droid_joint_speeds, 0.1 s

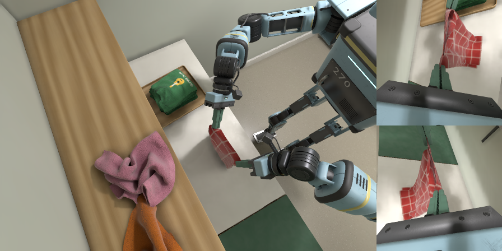R joints 92 31 -58 83 -97 60 -60, 654 -86 312, 42 65 -64, 84 0 55, 2. L joints 116 31 -89 87 -100 57 -36, 646 78 318, 50 -39 -78, -84 0 -54, 2. Torso joints 454. Base. Camera 865 116 1044, -15 -31 -94, -91 42 0

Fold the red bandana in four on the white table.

[-0.03, 0.07, 0.00, 0.16, -0.04, 0.00, 0.11, 1.00, 0.02, 0.07, 0.00, 0.18, -0.06, 0.02, 0.12, 0.98, 0.000, 0.030, -0.008, 0.00]
